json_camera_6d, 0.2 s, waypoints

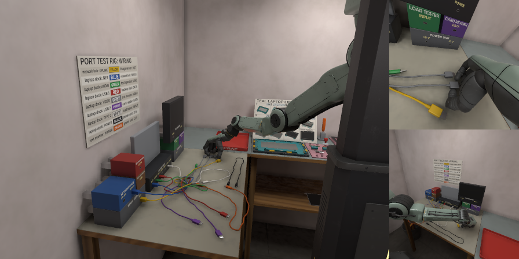R 97 162 1457, -20 97 10, -66 -21 72, 17, tips 22 31 129, 23 82 130, 8 52 90, -13 48 80. Base. Camera 545, 1 -96 -27
{"arm": {"position": [0.097, 0.162, 1.457], "rotation": [-0.720, -0.082, -0.689, -0.664, -0.208, 0.718], "gripper": 0.017, "thumb": [0.022, 0.031, 0.129], "index": [0.023, 0.082, 0.130], "middle": [0.008, 0.052, 0.090], "ring": [-0.013, 0.048, 0.080]}, "base": [0.000, 0.000, 0.000]}

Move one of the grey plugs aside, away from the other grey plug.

{"arm": {"position": [0.097, 0.163, 1.457], "rotation": [-0.720, -0.082, -0.689, -0.664, -0.208, 0.718], "gripper": 0.016, "thumb": [0.022, 0.032, 0.129], "index": [0.023, 0.080, 0.130], "middle": [0.008, 0.052, 0.090], "ring": [-0.013, 0.049, 0.079]}, "base": [0.000, 0.000, 0.000]}
